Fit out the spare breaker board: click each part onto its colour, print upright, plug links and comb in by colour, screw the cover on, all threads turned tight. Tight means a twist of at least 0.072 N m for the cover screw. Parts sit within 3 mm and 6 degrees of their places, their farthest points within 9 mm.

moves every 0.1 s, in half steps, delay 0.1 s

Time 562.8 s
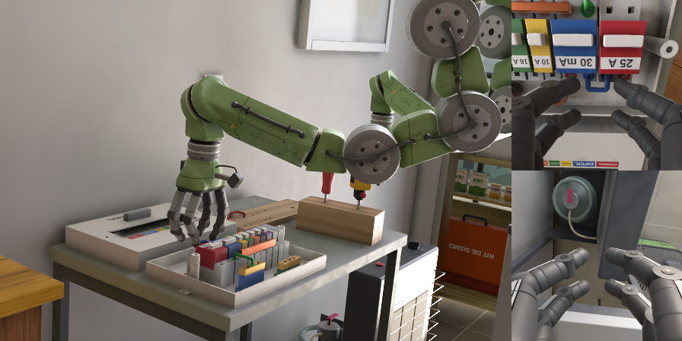C512 R590596715500600500590500456014t519485646i518515647m482515647r482484647e625550649 L479596561499600502440501420032t518524646i518476646m482476646r482524646e555550550

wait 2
Lt500497500i500502500m500502500r500498500
Lt500495500i500505500m500504500r500496500
hold
Lt500495500i500505500m500504500r500496500
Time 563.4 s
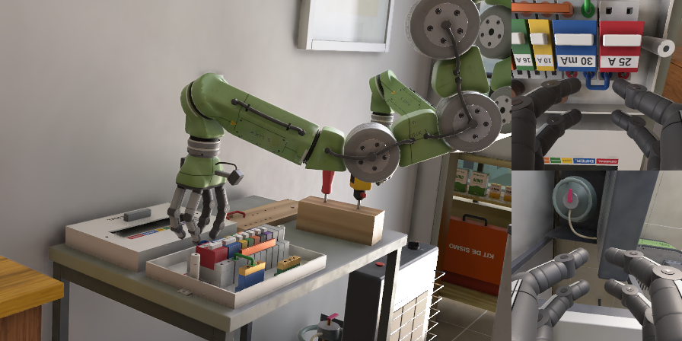C512 R590596715500600500590500456014t519485646i518515647m482515647r482484647e625550649 L479596561499600502440501420026t518520646i518478646m482478646r482522646e555549550

Lt500495500i500505500m500504500r500496500
Lt500495500i500505500m500504500r500496500
Lt500495500i500505500m500504500r500496500
Lt500495500i500505500m500504500r500496500
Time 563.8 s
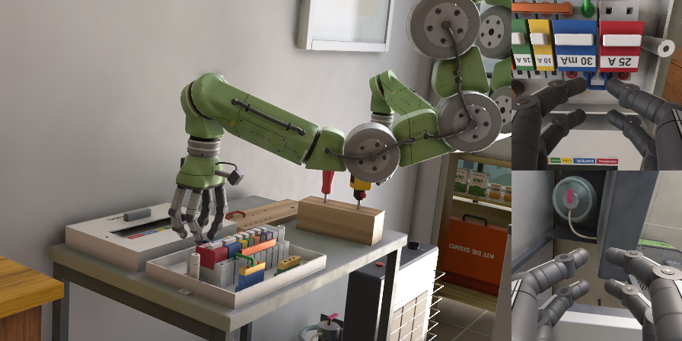C512 R590596715500600500590500456014t519485646i518515647m482515647r482484647e625550649 L479596561499600502440501420014t518515646i518484646m482482646r482517646e555549550

Lt500496500i500505500m500504500r500496500
Li500504500m500504500r500496500
Li500503500m500504500r500496500
Lm500504500r500496500
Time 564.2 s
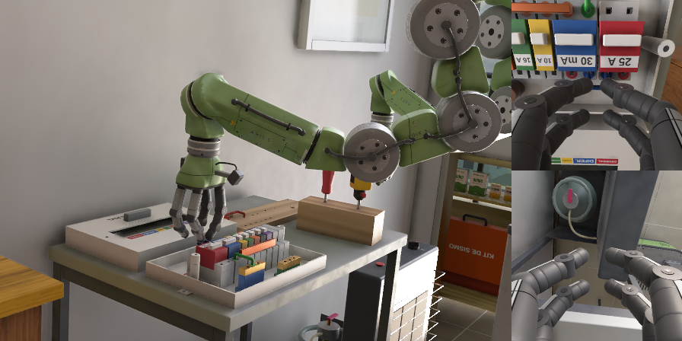C512 R590596715500600500590500456014t519485646i518515647m482515647r482484647e625550649 L479596561499600502440501420005t518510646i518489647m482487646r482513646e555549550

Lt500496498i500505498m500504498r500495498
Lt500499500i500501500m500501500r500499500
Lt500498499i500504499m500503499r500496499
Lt500495498i500509496m500509497r500491497
